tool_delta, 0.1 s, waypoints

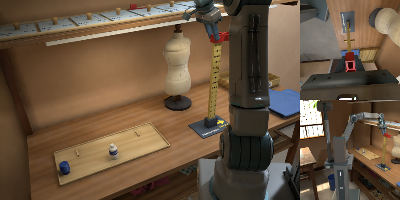R 254 282 1034, 35 92 18, -45 -1 89, 27. Base. Camera 1533, -3 48 87, 100 6 0

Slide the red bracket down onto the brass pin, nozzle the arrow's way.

R502500505501501500490 B501500500
